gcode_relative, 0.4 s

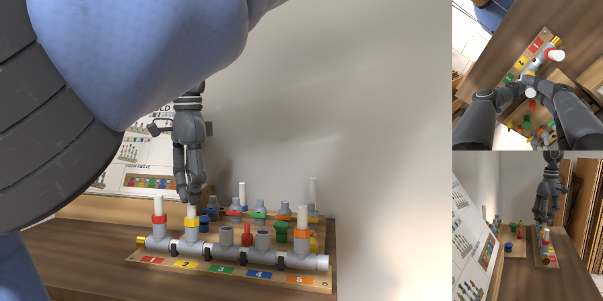R 547 -35 975, 1 -1 -100, 63 78 0, 0, tips 0 -12 174, 15 -2 173, -15 16 178. Camera -35 -471 1168, 85 51 -14, 51 -86 -1

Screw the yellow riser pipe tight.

G91 G1 X0.0 Y0.3 Z0.0 A0.0 B0.0 C0.0 S0.9
M100 (thumb) 0.0 -40.7 24.7
M100 (index) 0.0 12.9 7.2
M100 (middle) 0.0 40.2 21.3
